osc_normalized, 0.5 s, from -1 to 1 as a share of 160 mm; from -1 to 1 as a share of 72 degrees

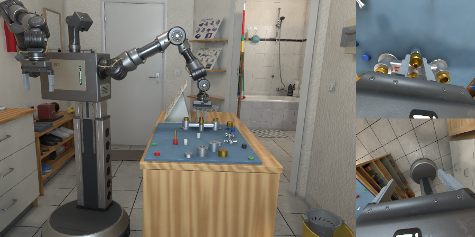R 453 61 1144, 0 0 -100, 0 -100 0, 110. L -64 732 936, 0 0 -100, 7 -100 0, 28. Base. Camera 1558 906 1292, -96 -19 -21, -20 98 3

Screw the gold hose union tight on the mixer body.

[0.000, 0.000, 0.000, 0.000, 0.000, 0.000, -1.00, 0.004, -0.003, -0.008, 0.006, -0.004, -0.800, 0.99, 0.000, 0.000, 0.000]
